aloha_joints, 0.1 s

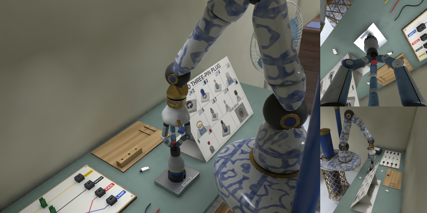R joints -34 9 -16 137 5 28 -5, 367 102 178, 9 3 -100, 95 31 10, 13, tips 0 -13 147, 13 8 147, -13 8 147. Torso joints 589. Base. Camera -148 714 795, 58 -63 -51, -76 -64 -8
[-0.589, 0.158, -0.284, 2.396, 0.095, 0.496, -0.085, 0.09, 0.000, -0.013, 0.147, 0.013, 0.008, 0.147, -0.013, 0.008, 0.147, 0.589, 0.000, 0.000, 0.000]

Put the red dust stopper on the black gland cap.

[-0.568, 0.173, -0.275, 2.396, 0.130, 0.492, -0.127, 0.00, 0.000, -0.005, 0.143, 0.002, 0.001, 0.141, -0.001, 0.002, 0.141, 0.589, 0.000, 0.000, 0.000]
